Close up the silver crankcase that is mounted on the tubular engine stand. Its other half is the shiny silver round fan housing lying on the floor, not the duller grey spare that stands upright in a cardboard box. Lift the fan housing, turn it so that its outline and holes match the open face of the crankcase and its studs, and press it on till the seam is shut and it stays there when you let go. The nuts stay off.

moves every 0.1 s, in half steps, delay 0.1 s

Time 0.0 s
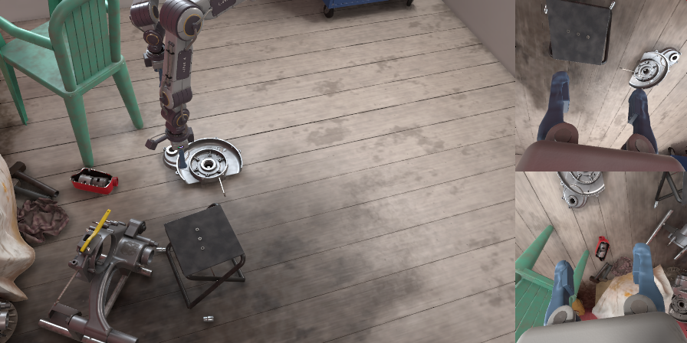C552 R437788568500600500531500405072e435704616 L461792485500600500469500595072e469678499

hold
B499501503
B495502510
B491505520
B486507530
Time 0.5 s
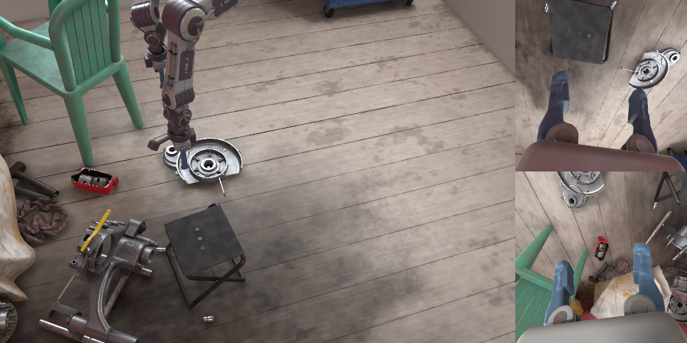C552 R438788566500600500533500406072e436704615 L464792484500600500467500594072e470678499

B481509540
B476511549
B473513557
B470515563
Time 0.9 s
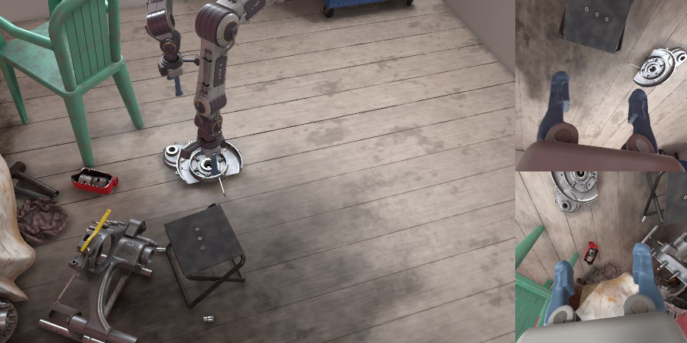C552 R453788557500600500545500410072e443704606 L489792479500600500455500590072e490678494

B467516569
B464516575
B462516579
B460517582
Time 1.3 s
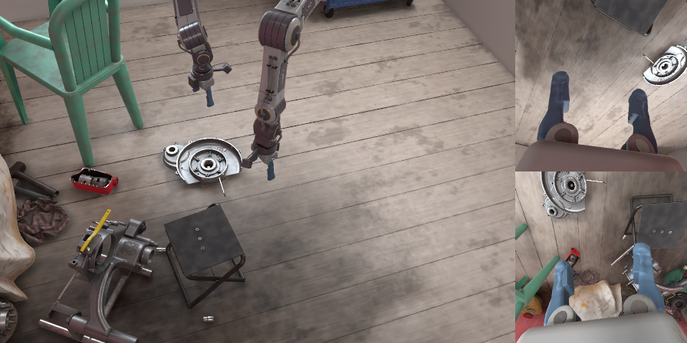C552 R479788545500600500562500422072e459704591 L530792476500600500438500578072e527678492

B460518583
B460518582
B461517581
B462516579
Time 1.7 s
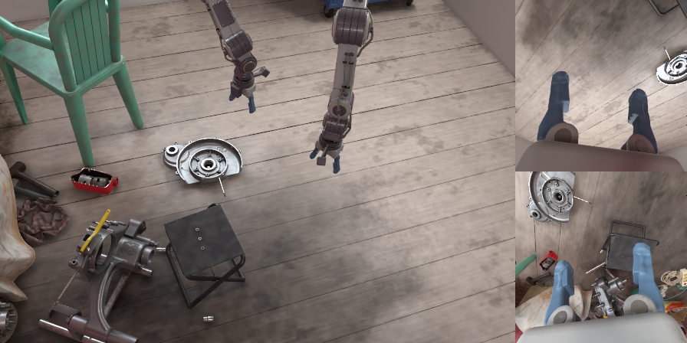C552 R512788539500600500579500439072e481704579 L579792484500600500421500561072e571678499

B464516575
B467515569
B470514563
B474513556
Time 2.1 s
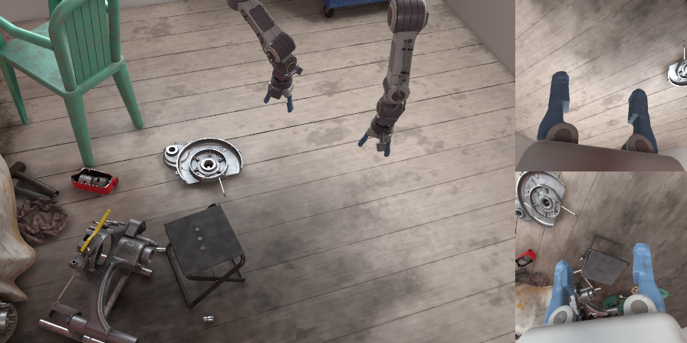C552 R542788541500600500591500458072e503704572 L618792501500600500409500542072e609678514

B477511549
B481509540
B486507530
B491505520
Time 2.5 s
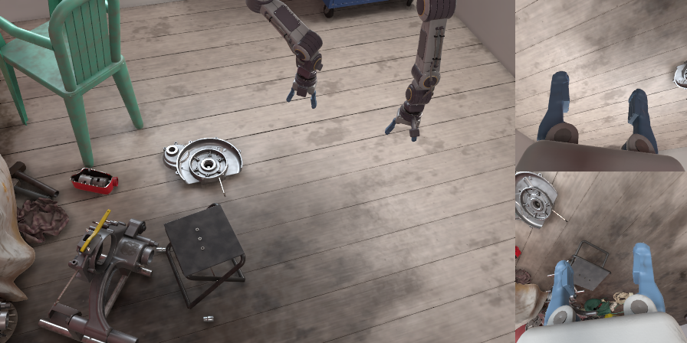C552 R560788545500600500595500470072e518704571 L641792516500600500405500530072e632678529

B496502510
hold
hold
hold
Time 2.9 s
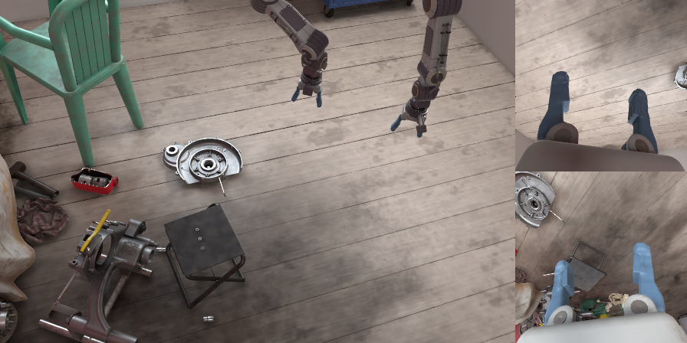C552 R563788546500600500596500473072e522704571 L645792519500600500404500527072e637678533

hold
hold
R500502500 L500502500
R500508500e500508500 L500508500e500508500
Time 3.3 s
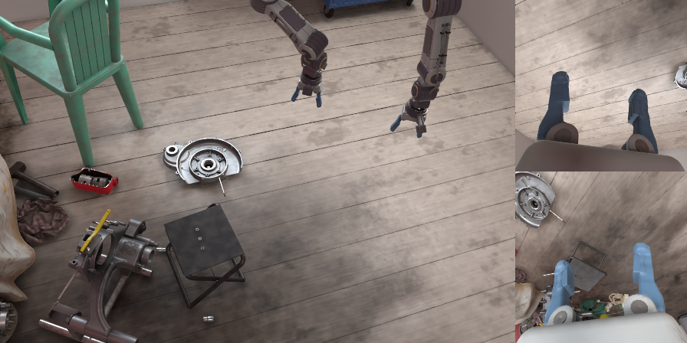C552 R563788546500600500596500473072e522704571 L645792519500600500404500527072e637678533

R500514500e500516500 L500514500e500514500
R500524500e500524500 L500524500e500524500
R500530500e500532500 L500530500e500530500
R500540500e500540500 L500540500e500540500
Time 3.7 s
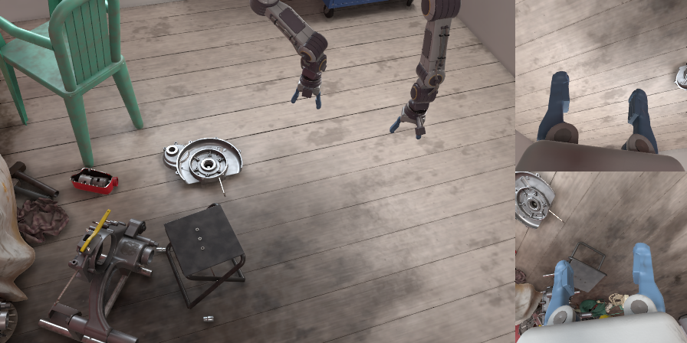C552 R563790546500600500596500473072e522706571 L645795519500600500404500527072e637680533

R500548500e500548500 L500548500e500548500
R500556500e500552500 L500556500e500556500
R500562500e502558501 L500562500e500562500
R500566500e505560503 L500566500e500566500
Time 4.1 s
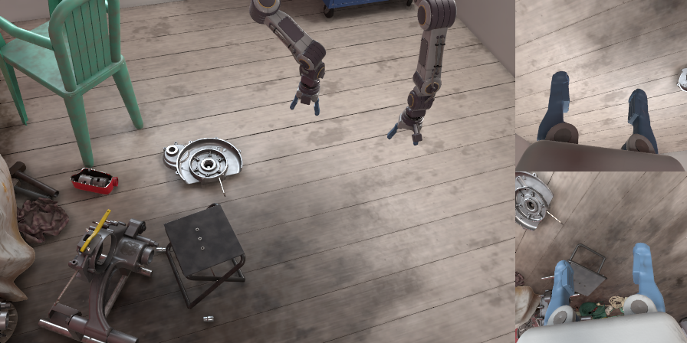C552 R563799546500600500596500473072e522713571 L645803519500600500404500527072e637687533

R500560500e502558501 L500562500e500562500
R500558500e502556501 L500558500e500558500
R500554500e500554500 L500554500e500554500
R500554498e500554500 L500554500e500554500
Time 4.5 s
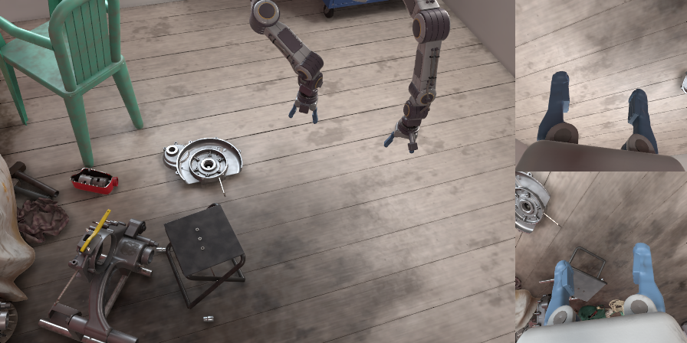C552 R563809546500600500596500473072e523723571 L645813519500600500404500527072e637698534

R500554500e500554500 L500554500e500554500
R500552500e500552500 L500552500e500552500
R500550500e500550500 L500550500e500550500
R500548500e500550498 L500548500e500548500
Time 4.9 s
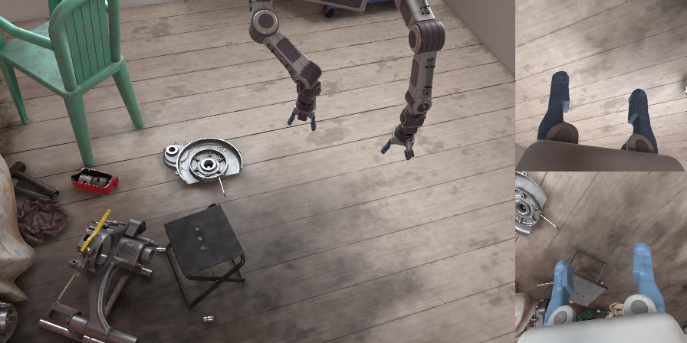C552 R563818546500600500596500473072e523732571 L645822519500600500404500527072e637707534

R500552500e500552500 L500552500e500552500
R500552500e500552500 L500552500e500552500
R500552500e500552500 L500552500e500552500
R500552500e500552500 L500552500e500550500
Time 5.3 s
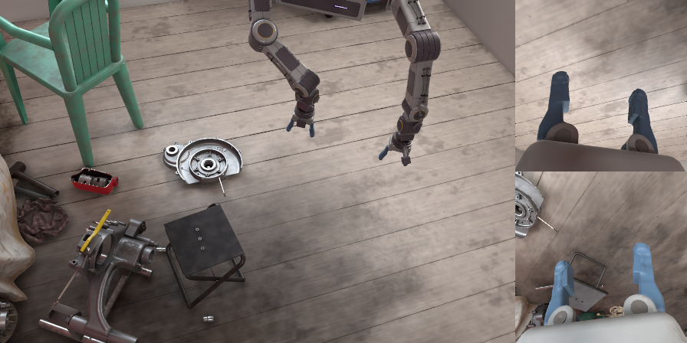C552 R563828546500600500596500473072e523743571 L645832519500600500404500527072e637718534

R500552500e500552500 L500552500e500550500
R500552500e500552500 L500550500e500550500
R500550500e500552500 L500550500e500550500
R500550500e500552500 L500550500e500550500
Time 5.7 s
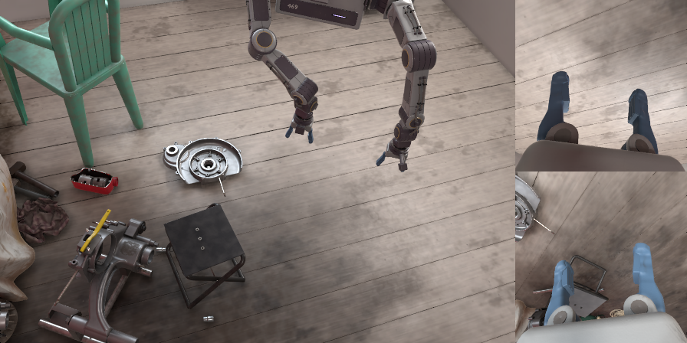C552 R563835546500600500596500473072e523749571 L645839519500600500404500527072e637724534

R500552500e500552500 L500552500e500552500
R500552500e500552498 L500552500e500552500
R500554500e500554500 L500554500e500554500
R500554500e500554500 L500554500e500554500
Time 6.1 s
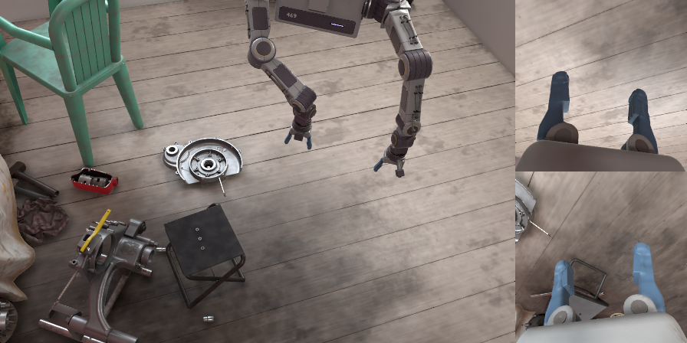C552 R563844546500600500596500473072e523758571 L645848519500600500404500527072e637733534

R500552500e500552500 L500552500e500552500
R500550500e500550500 L500550500e500550500
R500548500e500550498 L500548500e500548500
R500552500e500552500 L500552500e500552500
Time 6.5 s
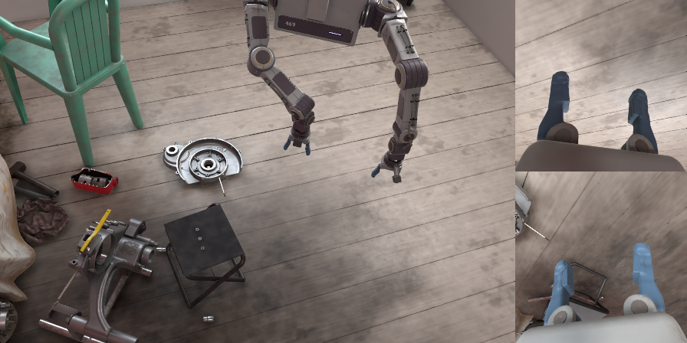C552 R563854546500600500596500473072e523769571 L645858519500600500404500527072e637744534

R500554500e500554500 L500554500e500554500
R500554500e500554500 L500554500e500554500
R500554500e500554500 L500554500e500554500
R500554500e500554500 L500554500e500554500
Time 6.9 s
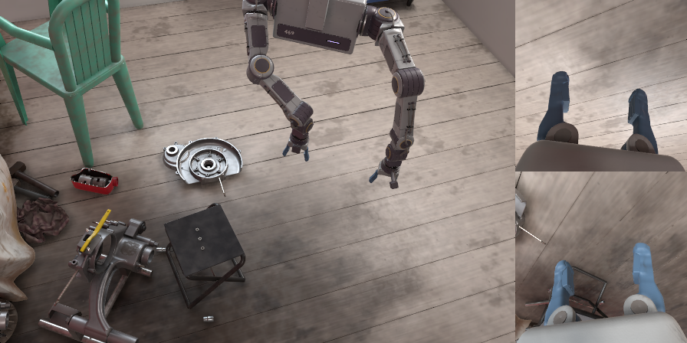C552 R563862546500600500596500473072e523775571 L645866519500600500404500527072e637750534

R500552500e500554500 L500554500e500554500
R500552500e500552500 L500552500e500552500
R500552500e500552500 L500552500e500552500
R500552500e500552500 L500552500e500552500
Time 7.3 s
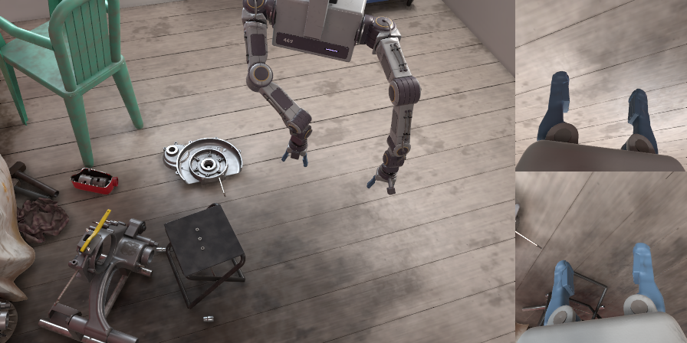C552 R563870546500600500596500473072e523784571 L645875519500600500404500527072e637759534

R500552500e500552500 L500552500e500552500
R500550500e500552500 L500550500e500550500
R500550500e498550499 L500548500e500548500
R500546500e495550497 L500544500e500544500
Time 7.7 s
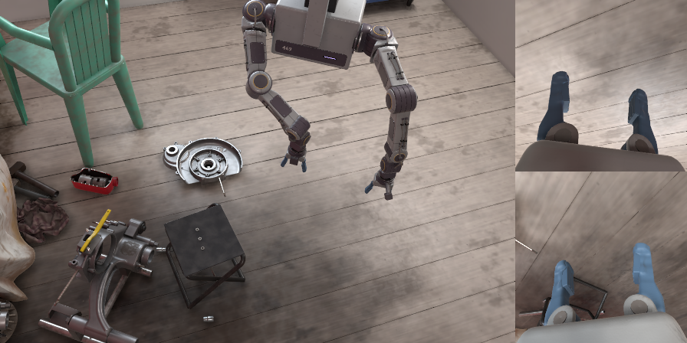C552 R563879546500600500596500473072e523793571 L645883519500600500404500527072e637768534

R500540500e495546497 L500540500e500540498
R500530498e495538497 L500532500e500532500
R500522500e498526499 L500524500
R500514500 L500514498
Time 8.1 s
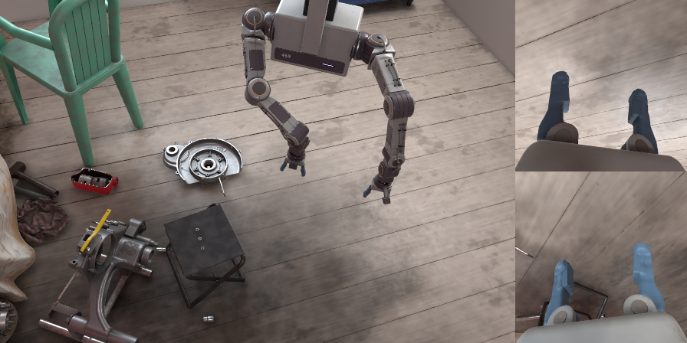C552 R563885546500600500596500473072e522801571 L645889519500600500404500527072e637775533

hold
R500504500
L500502500
hold
hold
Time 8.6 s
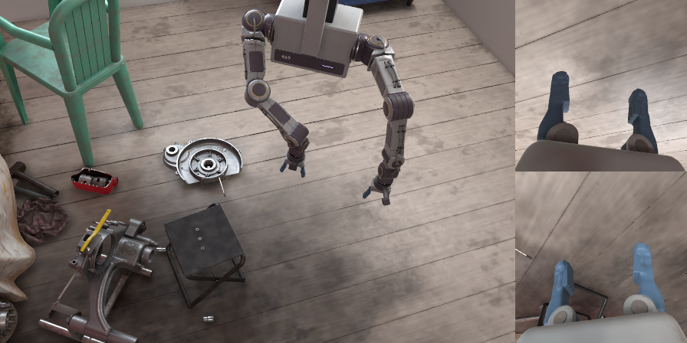C552 R563886546500600500596500473072e522802571 L645891519500600500404500527072e637776533

R486508526496510499460 L475488514499508502500
R469514553491520498460 L447472527495516505500
R449524588487534497460 L410456544492528508500
R432530611483544498500 L384446558490534511500
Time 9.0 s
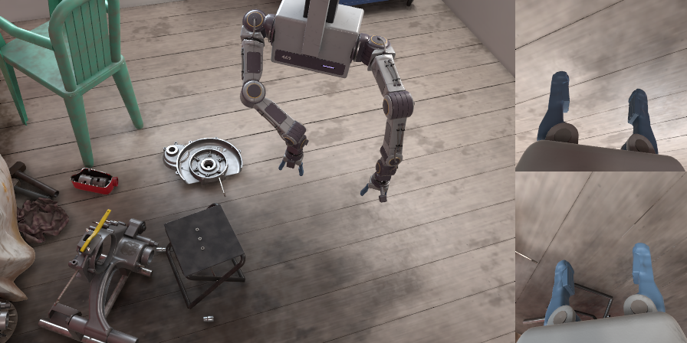C552 R560888550500600497594498467068e517804572 L640888521498600498405499532072e635774533

R425534627481552496465e383552571 L370438566490538511500
R424536631478556495500e388550584 L368434568490540511500
R426538631478560493500e395544593 L368432568491540513500
R425538627476562493500 L370432568491542513500
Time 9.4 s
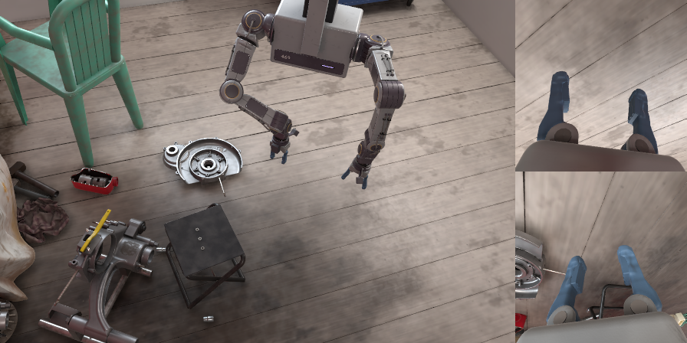C552 R548893570500599485580491441034e498812581 L619877531492599493415496552072e625763533

R425540625476564493500 L368434568489542513500
R424540623476566495500 L368434568489542513500
R425540617474570496500 L366434569489540513500
R425538608474570496500 L368432566490540511500
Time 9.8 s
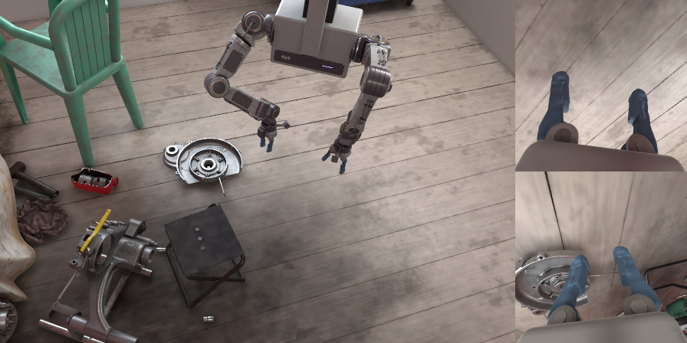C552 R534901593494595471549477416030e484815594 L594865544481598489432495573072e609751538

R428536593472568494500 L368432566490542511500e419444556
R433536582472568494500 L368432568489542513500e438450552
R439536572472568494500 L366434569489542513500e459460543
R446536566472568496500 L367434571489540513500e473470533
